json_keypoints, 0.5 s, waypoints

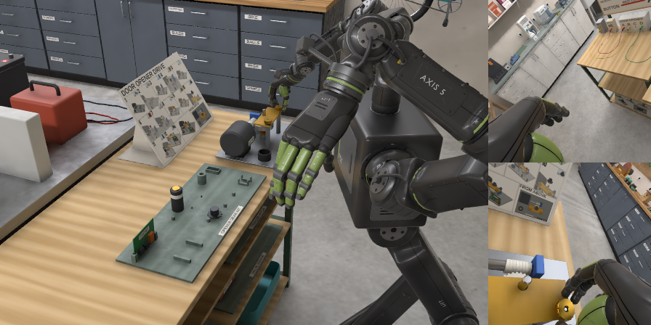R 183 -688 125, 2 1 -100, 55 -83 0, 29, tips 14 25 124, 24 69 125, 5 69 124, -10 42 57, -22 41 52. L 268 415 509, 0 1 -100, -77 -64 -1, 96, tips 15 12 123, 21 -106 124, 4 -106 125, -13 -107 122, -28 -104 102. Base. Camera 385 1085 939, -3 -86 -51, -100 5 -1
{"right": {"points": [180.8, -689.1, 244.8, 169.9, -667.2, 124.8, 197.0, -708.1, 124.9], "thumb": [14.0, 24.9, 124.0], "index": [23.6, 69.0, 125.0], "middle": [5.2, 68.8, 124.4], "ring": [-9.9, 41.7, 57.4], "little": [-21.8, 40.9, 51.7]}, "left": {"points": [267.9, 414.2, 628.6, 223.7, 377.8, 508.2, 312.7, 452.2, 509.0], "thumb": [15.0, 12.0, 123.1], "index": [21.1, -105.6, 124.2], "middle": [4.0, -106.2, 125.3], "ring": [-12.5, -106.9, 121.5], "little": [-28.1, -104.4, 102.2]}, "base": [0.0, 0.0, 0.000]}

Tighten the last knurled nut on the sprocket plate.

{"right": {"points": [179.9, -691.6, 246.3, 162.5, -674.6, 125.9, 203.1, -707.5, 126.7], "thumb": [14.5, 23.8, 124.0], "index": [23.6, 70.9, 125.0], "middle": [6.4, 71.0, 125.4], "ring": [-9.9, 40.0, 63.3], "little": [-21.2, 38.9, 58.6]}, "left": {"points": [268.8, 414.1, 628.4, 224.5, 377.9, 508.0, 313.6, 452.2, 508.8]}, "base": [-0.1, 0.0, 0.000]}
